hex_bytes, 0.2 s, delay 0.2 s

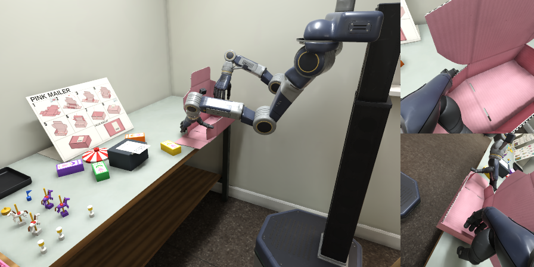R 138 427 1427, 11 98 17, -55 20 -81, 42, tips 15 19 124, 21 75 126, 4 76 125, -12 76 122, -28 77 109. L -8 503 1194, 50 80 33, 76 -22 -61, 96, tips 15 37 105, 22 -130 107, 4 -131 108, -13 -130 104, -30 -124 85. Base. Camera 1324, -1 41 91, 100 2 0

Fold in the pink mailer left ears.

7FB7EB7FB8008008008D48008008008008008008008008008008008008008008008008008008008008000008008008007F27FC7FD800800800800800800800800800800800800
